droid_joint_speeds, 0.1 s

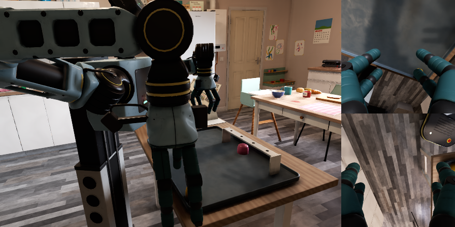R joints 47 124 -38 123 -64 88 80, 292 -450 293, 0 -1 -100, -34 94 -1, 112, tips 19 -66 131, 19 66 131, -19 66 131, -19 -66 131. L joints 90 44 -73 131 -79 103 52, 324 114 258, 0 1 -100, 80 -59 -1, 53, tips 19 35 131, 19 -34 130, -19 -34 131, -19 34 131. Torso joints 732. Base. Camera 348 -717 492, -19 94 -29, 98 18 -5

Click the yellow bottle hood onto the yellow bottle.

[0.00, 0.00, -0.01, 0.00, 0.00, 0.00, 0.00, 0.00, 0.000, 0.000, 0.000, 0.000, 0.000, 0.000, 0.000, 0.000, 0.000, 0.000, 0.000, 0.000, 0.37, -1.06, -0.33, -0.66, 0.07, -0.24, 0.05, 0.53, 0.000, 0.000, 0.000, 0.000, 0.000, 0.000, 0.000, 0.000, 0.000, 0.000, 0.000, 0.000, 0.001, 0.000, 0.000, 0.00]
